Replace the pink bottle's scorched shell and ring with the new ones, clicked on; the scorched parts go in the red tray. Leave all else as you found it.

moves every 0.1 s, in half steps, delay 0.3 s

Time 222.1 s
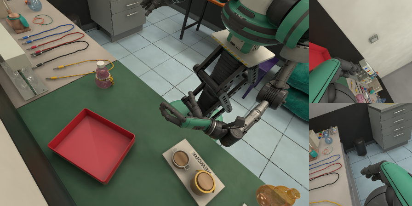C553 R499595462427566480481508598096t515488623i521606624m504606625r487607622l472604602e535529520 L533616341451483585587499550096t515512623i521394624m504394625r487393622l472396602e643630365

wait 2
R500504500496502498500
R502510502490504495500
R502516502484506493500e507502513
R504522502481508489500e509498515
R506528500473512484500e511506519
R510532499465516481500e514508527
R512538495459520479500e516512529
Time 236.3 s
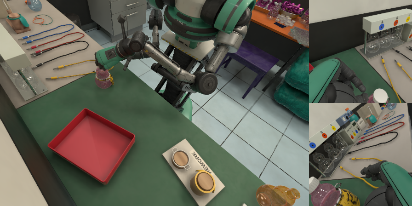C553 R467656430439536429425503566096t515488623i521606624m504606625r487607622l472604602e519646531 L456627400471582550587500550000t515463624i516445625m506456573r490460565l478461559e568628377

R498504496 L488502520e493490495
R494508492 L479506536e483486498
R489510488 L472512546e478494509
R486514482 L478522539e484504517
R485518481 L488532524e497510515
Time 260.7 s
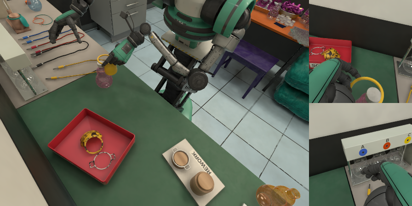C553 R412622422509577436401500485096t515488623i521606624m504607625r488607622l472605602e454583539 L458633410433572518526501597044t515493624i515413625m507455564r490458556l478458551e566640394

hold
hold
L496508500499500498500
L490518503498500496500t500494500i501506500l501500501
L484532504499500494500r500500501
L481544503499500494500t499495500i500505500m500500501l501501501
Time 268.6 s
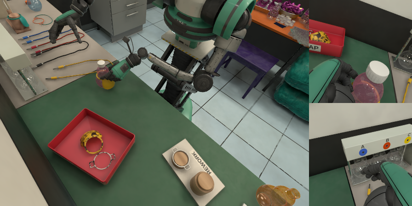C553 R412622422509576436401500485096t515488623i521606624m504607625r488607622l472605602e454583539 L452658411422559521528502596035t513488624i513420625m506456574r490460566l478460560e577646398

Lt498499500i500501500
L501506497499500498500
Lt499499500i501501500
L501504497t499503500i501496500
L499500498t499510500i501489500
L499496498t498518499i500481499
Lt499522498i501483499
Lt500515498i500492500
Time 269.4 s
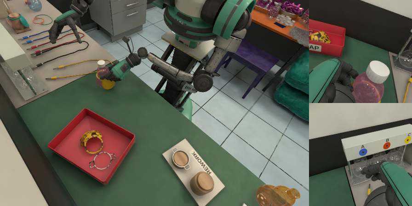C553 R412622422509576436401500485096t515488623i521606624m504607625r488607622l472605602e454583539 L453658411423560521528502596036t514488625i515418626m506456575r490460566l478460560e577646398

Lt502503500
Lt502496501
Li500501500
L503496501
L508490498t501499500
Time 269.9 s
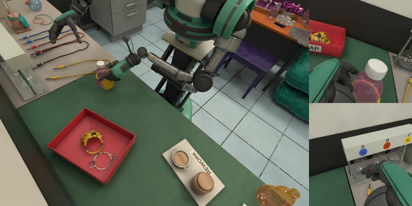C553 R412622422509576436401500485096t515488623i521606624m504607625r488607622l472605602e454583539 L452657411423560521528502596067t513510624i515400625m506456575r490460566l478460560e576646398

L518482495e510498488
L526472493e516496483
L536458492e522496482
L550442487e529496478
L561436479500496500500e533498476
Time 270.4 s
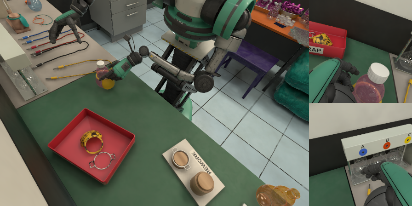C553 R412623422509576436401500485096t515488623i521606624m504607625r488607622l472605602e454583539 L455654410423560521527502596063t515506624i515401625m506456575r490460566l478460560e578645397

L570444465500488500500e539498479
L577462453501478497500e545500487
L576486442503470496500e546502496
L570506436503464496500e546506501
L566516433503462496500e542506503
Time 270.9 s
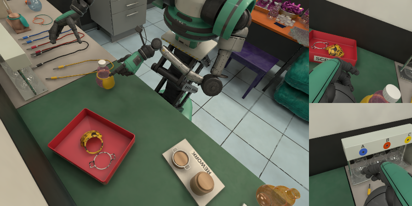C553 R412623421509576436401500485096t515488623i521606624m504607625r488607622l472605602e454583539 L470640404422560516522502598063t515506624i515401625m506456575r490460566l478460560e586645391

L564518432503462496500e540504504
L565518431503462496500e537502505
L565516431503462496500e534500505
L565518434501462497500e531500504
L564518432501462497500e529500503
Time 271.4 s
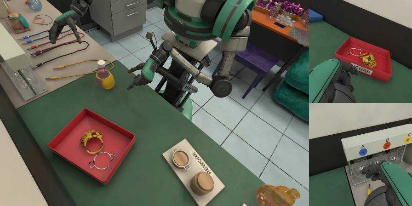C553 R412623421509576436401500485096t515488623i521606624m504607625r488607622l472605602e454583539 L489642385422563493490499599063t515506624i515401625m506456575r490460566l478460560e598645391

L564516432503462496500e524498503
L564516432503460496500e522498502
L564516432503460496500e519498501
L564518432502462495500e516498501
L564516432502462495500e513498500
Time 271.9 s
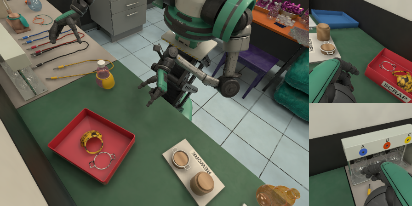C553 R412622421509576436401500485096t515488623i521606624m504607625r488607622l472605602e454583539 L506646366431565469457498590063t515506624i515401625m506456575r490460566l478460560e607645391

L562516433503462496500e511498499
L562514433503462496500e506502508
L561514431501464497500e498516530
L563514430501462497500e484526551
L561514431503462496500e471528556
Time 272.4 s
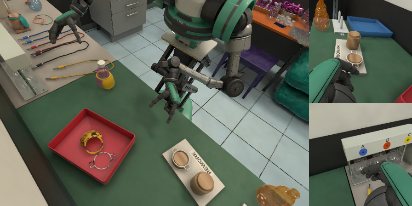C553 R412623421509577436401500485096t515488623i521606624m504607625r488607622l472605602e454583539 L524651348448568449428498570063t515506624i515401625m506456575r490460566l478460560e611644391

L560514434502464495500e464522547
L556514439500466496500e461516534
L547512448501472497500e466510521
L536508461501478497500
L527506470499484498500
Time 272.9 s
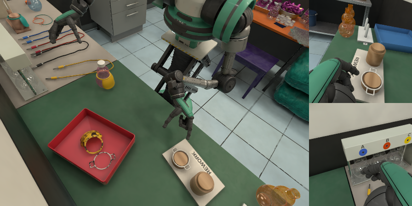C553 R412623422509577436401500485096t515488623i521606624m504607625r488607622l472605602e454583539 L541656329470571436410500543063t515506624i515401625m506456575r490460566l478460560e607650402

L518504479500488500500
L508502489
L501500497
hold
hold
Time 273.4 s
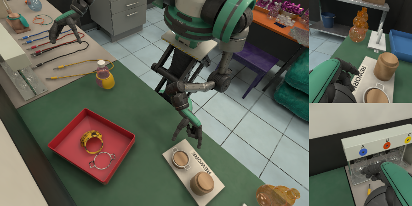C553 R412622421509577436401500485096t515488623i521606624m504607625r488607622l472605602e454583539 L550658320481572433404500527063t515506624i515401625m506456575r490460566l478460560e601651404

L498504496500496500500
L496512493500492500500
L491522487500488500500
L486530482500484500500
L486536478500482500500
L488534477500484500500
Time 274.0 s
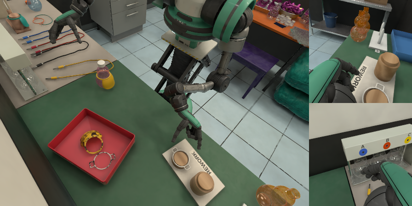C553 R412622422509577436401500485096t515488623i521606624m504607625r488607622l472605602e454583539 L549659319483572432403501524063t515506624i515401625m506456575r490460566l478460560e599651403

L492528481501490502500
L497522486
L499518489
L500514491
hold
